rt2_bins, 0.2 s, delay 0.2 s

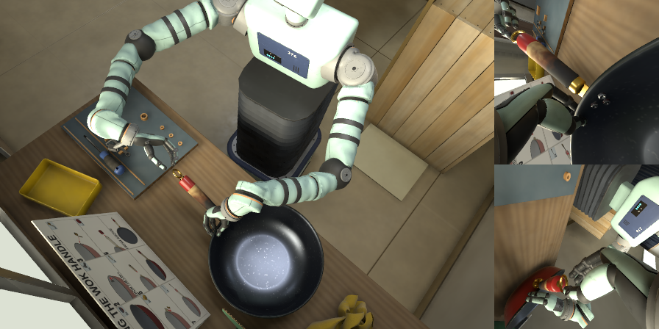R 634 -78 157, 36 88 -31, -93 32 -19, 15, tips 13 26 104, 17 53 106, 4 53 105. L 701 139 83, 46 28 -84, -11 96 26, 0, tips 13 -34 103, 18 -43 104, 4 -43 103. Base. Camera 905 306 1070, -39 -20 -90, -55 83 6

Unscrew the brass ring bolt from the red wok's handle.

0 128 128 128 133 202 103 208 128 128 128 128 128 128 128 128 128 128 128 128 128 128 128 254 128 128 128 128 128 128 128 128 128 128 128 128
